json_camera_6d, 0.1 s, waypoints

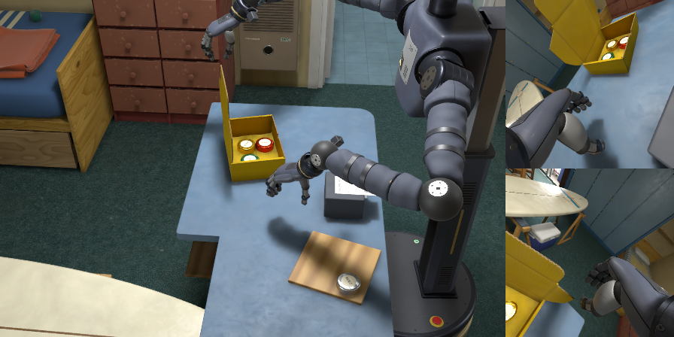R -106 -354 1933, -5 78 62, -99 5 -14, 28, tips 15 26 124, 21 68 125, 4 68 125, -12 69 122, -28 71 109. L 106 72 1712, 2 77 63, 81 36 -46, 71, tips 15 -4 125, 21 -90 125, 4 -90 125, -12 -91 122, -27 -92 108. Base. Camera 1236, -2 -77 -63
{"right": {"position": [-0.106, -0.354, 1.933], "rotation": [0.140, 0.625, -0.768, -0.989, 0.046, -0.143], "gripper": 0.028, "thumb": [0.015, 0.026, 0.124], "index": [0.021, 0.068, 0.125], "middle": [0.004, 0.068, 0.125], "ring": [-0.012, 0.069, 0.122], "little": [-0.028, 0.071, 0.109]}, "left": {"position": [0.106, 0.072, 1.712], "rotation": [0.584, -0.521, 0.622, 0.811, 0.360, -0.461], "gripper": 0.071, "thumb": [0.015, -0.004, 0.125], "index": [0.021, -0.090, 0.125], "middle": [0.004, -0.090, 0.125], "ring": [-0.012, -0.091, 0.122], "little": [-0.027, -0.092, 0.108]}, "base": [0.000, 0.000, 0.000]}

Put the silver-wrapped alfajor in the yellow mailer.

{"right": {"position": [-0.106, -0.353, 1.932], "rotation": [0.140, 0.626, -0.767, -0.989, 0.046, -0.143], "gripper": 0.027, "thumb": [0.015, 0.026, 0.124], "index": [0.021, 0.068, 0.125], "middle": [0.004, 0.069, 0.126], "ring": [-0.012, 0.069, 0.122], "little": [-0.028, 0.070, 0.109]}, "left": {"position": [0.141, 0.120, 1.666], "rotation": [0.493, -0.556, 0.669, 0.870, 0.303, -0.390], "gripper": 0.072, "thumb": [0.015, -0.004, 0.125], "index": [0.021, -0.090, 0.125], "middle": [0.004, -0.090, 0.125], "ring": [-0.012, -0.091, 0.122], "little": [-0.027, -0.092, 0.108]}, "base": [0.000, 0.000, 0.000]}
